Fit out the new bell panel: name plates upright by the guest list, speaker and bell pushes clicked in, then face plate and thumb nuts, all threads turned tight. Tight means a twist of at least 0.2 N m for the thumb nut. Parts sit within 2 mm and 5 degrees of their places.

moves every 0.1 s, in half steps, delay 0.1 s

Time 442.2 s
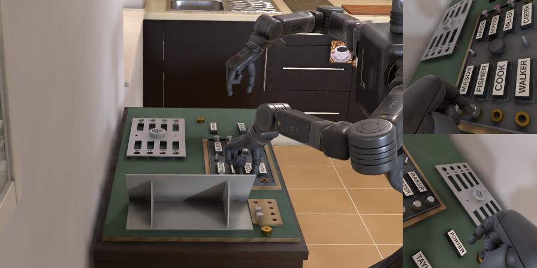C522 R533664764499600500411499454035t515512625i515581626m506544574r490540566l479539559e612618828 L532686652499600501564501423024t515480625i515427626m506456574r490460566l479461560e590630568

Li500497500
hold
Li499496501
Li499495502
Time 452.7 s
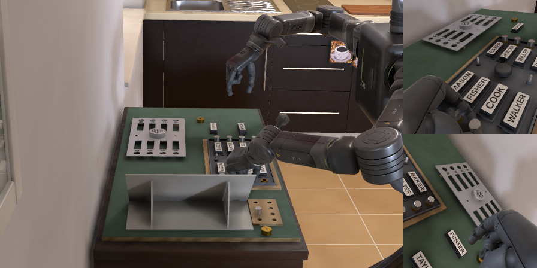C522 R533664763499600500411499454035t515512625i515581626m506544574r490540566l479539559e612618828 L536689657527586544582504442004t515466625i516440626m507455563r490458556l478458551e595634566

Lt500501500i500499500
Lt500501500i500498500
Lt500502500i500498500
Lt500502500i500497500
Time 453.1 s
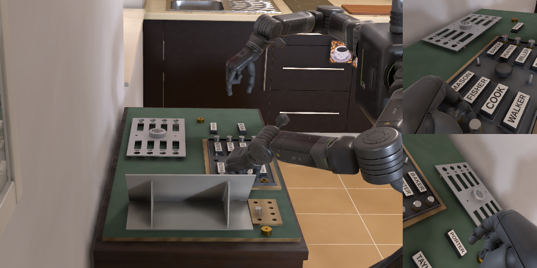C522 R533664764499600500411499454035t515512625i515581626m506544574r490540566l479539559e612618828 L535689657527586544582504442007t515469625i516438626m507455563r490458556l478458551e595634566

Lt500508499i499493499m500502503r500500503l501502502
Lt500512499i499488499m500501504r500501504l501502503
Lt500510499i499491499m500501508r500503504l501502506
Lm500501507r500501505l500501505
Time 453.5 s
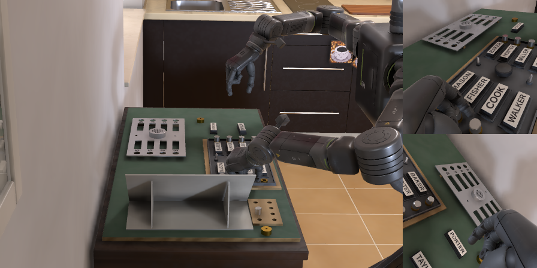C522 R533664763499600500411499454035t515512625i515581626m506544574r490540566l479539559e612618828 L535689657527586544582504442020t515477624i515429625m507456566r490458559l479460553e595634566

Li500499500m500500506l500501503
Lm500500504r500500504l500500502
L502488498r500500502l500500502
L506472496r500500502
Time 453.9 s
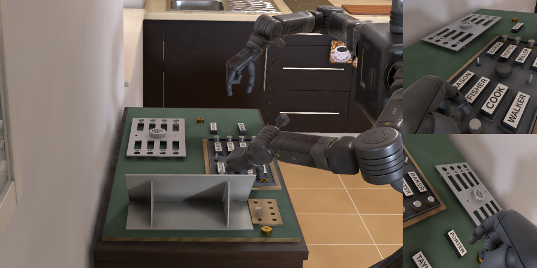C522 R533664763499600500411499454035t515512625i515581626m506544574r490540566l479539559e612618828 L536689657527586544582504442025t515481624i515426625m507457574r490460564l478461558e595634566

L512466495490500505500
L518478493473500515500r500500501
L522488493461500522500
L524492493455500526500
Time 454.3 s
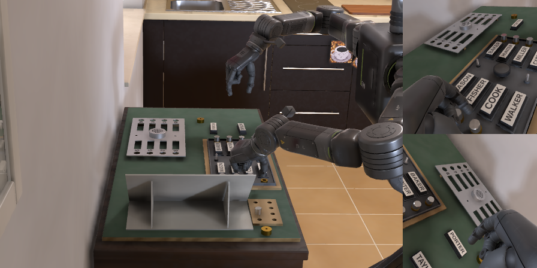C522 R533664763499600500411499454035t515512625i515581626m506544574r490540566l479539559e612618828 L538685656521591535581503442025t515481624i515426625m507457574r490460565l478461559e596631565

L524492495452500527500
L522494495454500528500
L516496495465500522500
L508500496479500511500
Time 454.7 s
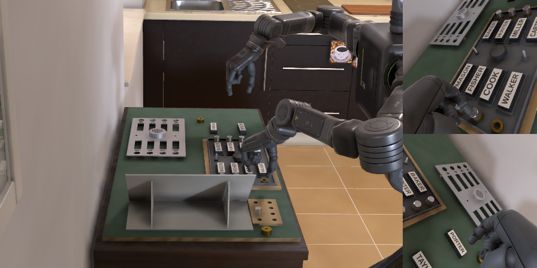C522 R533664764499600500411499454035t515512625i515581626m506544574r490540566l479539559e612618828 L542684654503600505581501441025t515481624i515426625m507457574r490460566l478461559e594628565

L502508496
L500518498
L502528496e502504498
L504534494
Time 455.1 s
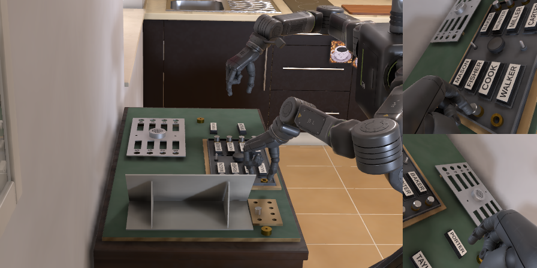C522 R533664764499600500411499454035t515512625i515581626m506544574r490540566l479539559e612618828 L542686653499600500581500441024t515481624i515427625m507457574r490460566l478461559e592629566

L506540492i500498501
L506538492i500496502
Li500495502
Li500494502
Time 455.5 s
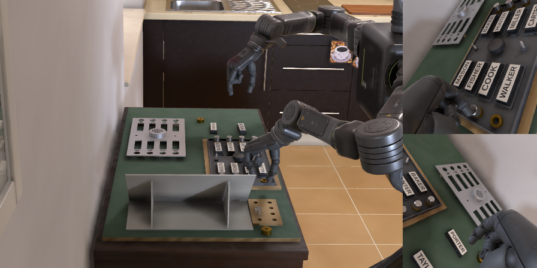C522 R533664764499600500411499454035t515512625i515581626m506544574r490540566l479539559e612618828 L542687653496600501581504441023t515481624i515429624m507457574r490460566l478461559e593629566

hold
L504538492i501493503
L506542492i501492503
L507546490i501491503
Li500490503
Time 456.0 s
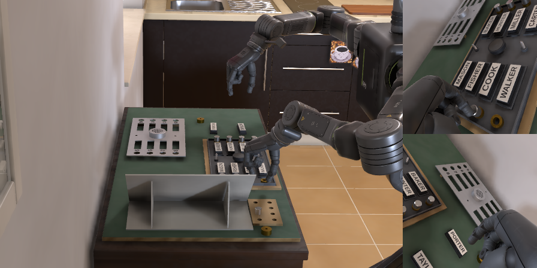C522 R533664764499600500411499454035t515512625i515581626m506544574r490540566l479539559e612618828 L542687653495600502581505441023t515481624i515430624m507457574r490460566l478461559e594629565

Li500489503
Li500488503
hold
Li500487503
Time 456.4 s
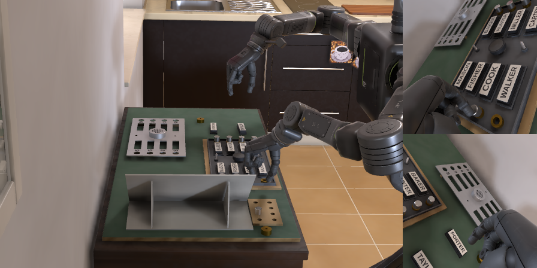C522 R533664764499600500411499454035t515512625i515581626m506544574r490540566l479539559e612618828 L542686653495600503581506441023t515481624i515430625m507457574r490460566l478461559e594629565

L504532494i500486502
L502502498i500486502
L498488502
L496484506i500489501
